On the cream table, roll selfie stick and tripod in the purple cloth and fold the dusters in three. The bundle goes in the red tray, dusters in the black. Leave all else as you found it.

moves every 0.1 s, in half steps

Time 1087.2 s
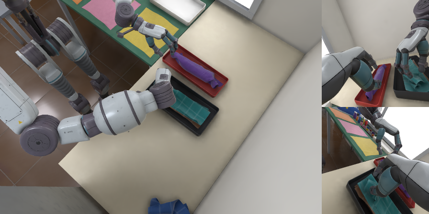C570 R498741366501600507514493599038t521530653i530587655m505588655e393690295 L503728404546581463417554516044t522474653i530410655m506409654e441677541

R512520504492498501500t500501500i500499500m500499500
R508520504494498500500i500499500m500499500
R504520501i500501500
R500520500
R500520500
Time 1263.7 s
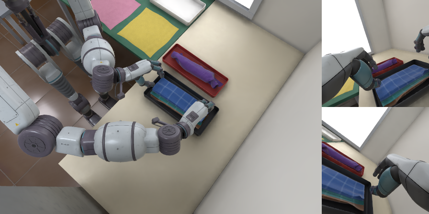C570 R540727328542587526562451561037t521529653i530587655m506587655e392691294 L491727369553585505435545439037t521471653i530414655m505413655e404732450

R506472506504518486500t500499500i500501500m500502500 L521470524505510496500t500501500i500498500m500499500
R508470504504518486500t500496500i500504500m500504500 L519470525505508496500t500504500i500495500m500496500
R508472504504520486500t500498500i500501500m500501500 L521472524503508497500t500501500i500499500m500499500e527496533
R508474506502520489500t500495500i500505500m500504500 L521472524503508497500t500505500i500496500m500496500
R508474506502520489500t500499500i500501500m500501500 L522470526503508497500t500502500i500499500m500499500
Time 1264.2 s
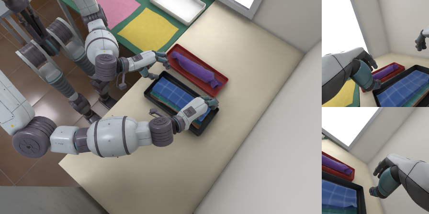C570 R543719329555581520566443549047t521524653i530592655m506592655e385695294 L496719375556583503431548446046t521475653i530409655m505408655e410732458

R510474505502520487500t500496500i500504500m500504500 L520470527503508497500t500505500i500496500m500496500
R508476504504518486500t500499500i500501500m500501500 L521472524505508496500t500501500i500499500m500499500
R504468501502518489500t500495500i500504500m500504500 L521470524504508494500t500504500i500496500m500496500
R499468496501518491500t500499500i500501500m500501500 L524468526504508494500t500501500i500499500m500499500
R491470493500518494500t500496500i500504500m500504500 L526470527505506496500t500504500i500496500m500496500e509496525
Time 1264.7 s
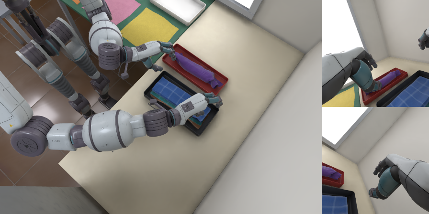C570 R544712329565575512567436537054t521521653i530595655m506595655e381699296 L502712381559581502429553453053t521479653i530405655m505405655e415730466

R485470488501516496500t500499500i500501500m500501500 L529470528507506495500t500501500i500499500m500499500e491498512
R484464484501516496500t500496500i500504500m500504500 L528470526506506494500t501504500i500496500m501496500e494498513
R483466483499516496500t500499500i500501500m500501500 L526470527506506494500t501501500i500499500m501499500e511496524
R484468484499516496500t500496500i500504500m500504500 L527470529504504494500t500504500i500496500m500496500e525492529
R486466484499518496500t500499500i500501500m500501500 L530470530505504496500t500501500i500499500m500499500
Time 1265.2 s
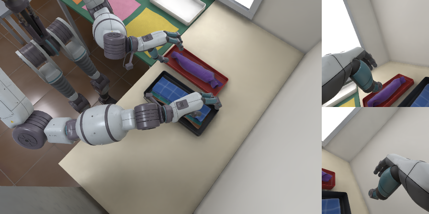C570 R540703324569573503569434527062t521517653i530599655m506599655e375707304 L509704388562578504430558459062t521483653i530401655m506401655e417729471

R486466484499518498500t500496500i500504500m500504500 L530470530507504495500t500504500i500496500m500496500
R484470484499516498500t501499500i500501500m500501500 L527472529507506495500t500501500i499499500m500499500
R484468484499516498500t501496500i500504500m500504500 L526470527506506494500t500505500i499496500m500496500
R484466484499516496500t500499500i500501500m500501500e494520532 L528468526504506494500t500501500i500499500m500499500e531486534
R486468484499518496500t500495500i500504500m500504500e493512517 L529470528505504496500t500504500i500496500m500496500e533486533
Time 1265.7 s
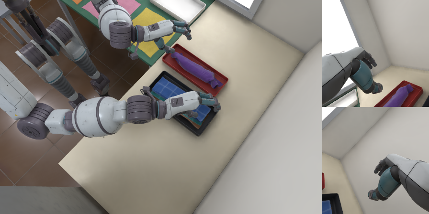C570 R536696320570572494571432518068t521514653i530602655m506603655e373714314 L516697394565576505430562465068t521486653i530398655m506397655e424726478

R485466482499518498500t500499500i500501500m500501500e494506506 L530468530507504495500t500501500i500499500m500499500
R486466484499516498500t500496500i500504500m500504500e495504504 L529470528506504494500t500505500i500496500m500496500
R484468484499516498500t500499500i500501500m500501500e494502502 L526470527506506494500t500501500i500499500m500499500
R487474488499514498500t500496500i500504500m500504500e496502499 L523476522t500504500i500496500m500496500
R490478491499510498500t500493500i500506500m500506500e498500501 L517482517503502497500t500507500i500494500m500494500
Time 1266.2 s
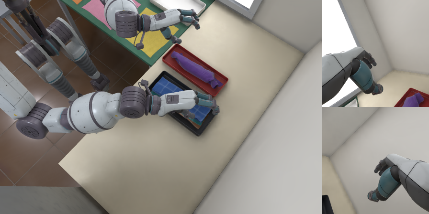C570 R532687315569570484572431507077t521510653i530607655m506607655e372714314 L523689402568573505431566471077t521490653i530393655m506393655e431722486

Rt500490500i500509500m500509500 L509492507t500510500i500491500m500491500
Rt500489500i500511500m500511500 Lt500511500i500490500m500490500
R500500500t500489500i500511500m500511500 Lt500511500i500489500m500489500
Rt500489500i500509500m500511500 Lt500511500i500489500m500489500
Rt500490499i499507500m500511500 Lt501510499i500490499m500489500
